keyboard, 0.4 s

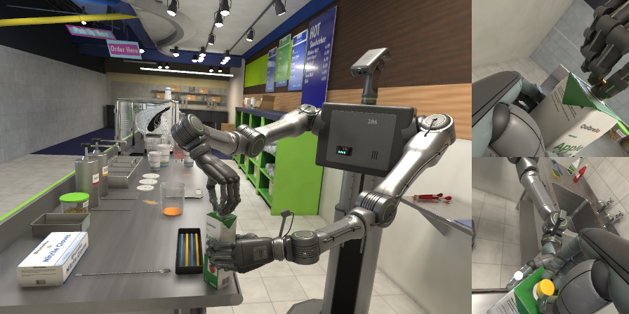R -21 312 801, 0 100 0, 93 0 -36, 18, tips 17 38 148, 25 75 150, 4 72 149, -15 68 145, -33 70 130. L -18 421 797, -69 24 68, 70 0 71, 61, tips 18 -17 148, 25 -95 149, 5 -96 149, -14 -96 145, -33 -106 130. Camera 559, 1 19 98, 100 -6 0

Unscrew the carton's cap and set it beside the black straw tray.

R> r4 x15 L> x14
